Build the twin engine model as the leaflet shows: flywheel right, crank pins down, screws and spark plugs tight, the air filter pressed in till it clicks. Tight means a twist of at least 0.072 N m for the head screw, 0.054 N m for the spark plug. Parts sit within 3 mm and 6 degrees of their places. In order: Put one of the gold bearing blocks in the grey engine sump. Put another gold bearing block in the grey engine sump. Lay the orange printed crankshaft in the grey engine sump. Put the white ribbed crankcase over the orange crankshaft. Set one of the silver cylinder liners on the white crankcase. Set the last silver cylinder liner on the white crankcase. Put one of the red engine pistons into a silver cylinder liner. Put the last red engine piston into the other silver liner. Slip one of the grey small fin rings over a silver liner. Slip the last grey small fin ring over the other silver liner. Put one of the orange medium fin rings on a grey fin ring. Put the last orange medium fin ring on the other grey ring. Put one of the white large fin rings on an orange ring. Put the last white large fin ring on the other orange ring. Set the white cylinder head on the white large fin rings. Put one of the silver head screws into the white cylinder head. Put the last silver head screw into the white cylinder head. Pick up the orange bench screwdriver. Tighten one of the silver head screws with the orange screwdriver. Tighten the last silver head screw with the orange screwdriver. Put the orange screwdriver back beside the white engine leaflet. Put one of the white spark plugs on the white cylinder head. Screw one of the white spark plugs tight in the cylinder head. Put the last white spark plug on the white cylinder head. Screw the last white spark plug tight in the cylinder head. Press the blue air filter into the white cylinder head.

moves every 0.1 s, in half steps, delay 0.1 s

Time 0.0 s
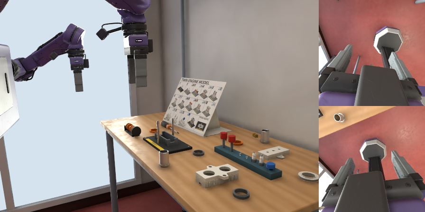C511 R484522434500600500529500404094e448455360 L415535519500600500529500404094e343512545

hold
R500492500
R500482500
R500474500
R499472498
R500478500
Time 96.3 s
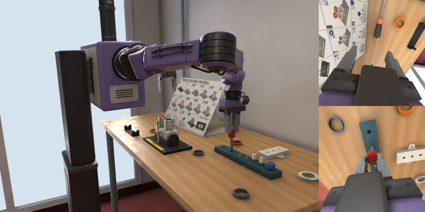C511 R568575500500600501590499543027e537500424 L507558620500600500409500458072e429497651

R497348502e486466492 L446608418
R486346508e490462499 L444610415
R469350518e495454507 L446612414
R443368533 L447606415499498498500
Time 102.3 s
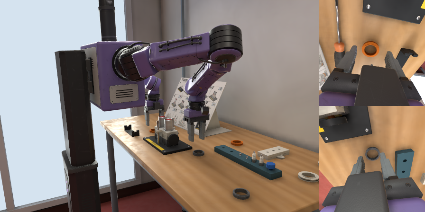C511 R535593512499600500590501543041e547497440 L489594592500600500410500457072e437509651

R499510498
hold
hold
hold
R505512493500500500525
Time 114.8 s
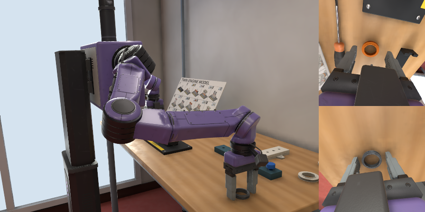C511 R557605427500600500590500543065e476540404 L489594592500600500410500457072e437509651

R500500500500500500460
R500500500500500500490
R498486501500500500490
R497460506500500500490e497490495
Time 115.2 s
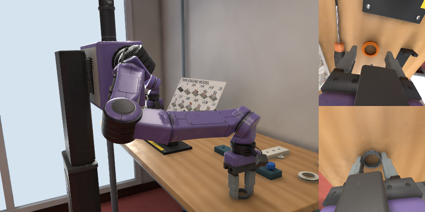C511 R557604427500600500590500543047e476540404 L489594592500600500410500457072e437509651

R486436529e495482491
R469424566e496474489
R453428603e502468487
R440440629e513466486
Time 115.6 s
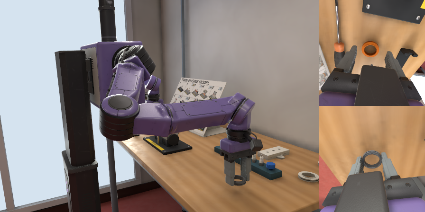C511 R553593435501600500590499543047e475536402 L489594592500600500410500457072e437509651

R452454641e547464485
R479462644e596458486
R505464649e647444494
R516462661e687418513
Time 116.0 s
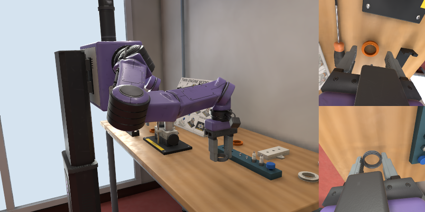C511 R548585462500600500590500543047e488529400 L488594592500600500410500457072e437509651

R507462673
R489464677
R466464681502500499500
R439464687e675346656
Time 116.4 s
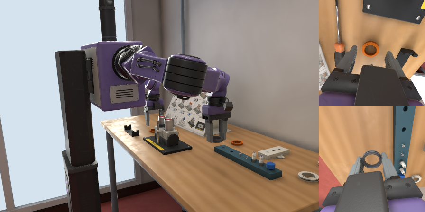C511 R547580488500600499590500543047e523507410 L489594592500600500410500457072e437509651

R412464689e647364688
R387464680e611390701
R370464663e573410700
R361464635e541426684
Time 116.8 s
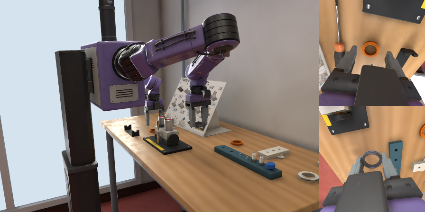C511 R529573521501600499590499543047e545486443 L489594593500600500410500457072e437509651

R364464608e516440664
R376468581e500452636
R398480559
R434506538
